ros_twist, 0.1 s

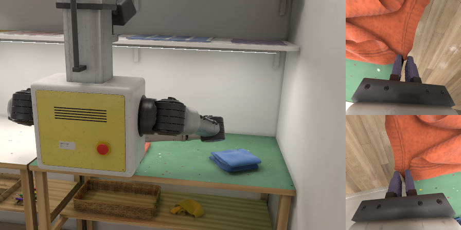R 319 -30 796, 14 10 -99, 99 0 14, 12. L 319 100 796, 14 -11 -99, -99 0 -14, 12. Base. Camera -984 -388 1456, 95 13 -29, 14 -99 3

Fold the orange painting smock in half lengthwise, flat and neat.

right_twist: {linear: {x: 0.004, y: -0.002, z: 0.050}, angular: {x: 0.00, y: 0.00, z: 0.00}}
right_gripper: {position: 0.020}
left_twist: {linear: {x: 0.006, y: 0.003, z: 0.050}, angular: {x: 0.00, y: 0.00, z: 0.00}}
left_gripper: {position: 0.020}
cmd_vel: {linear: {x: 0.000, y: 0.000}, angular: {z: 0.00}}
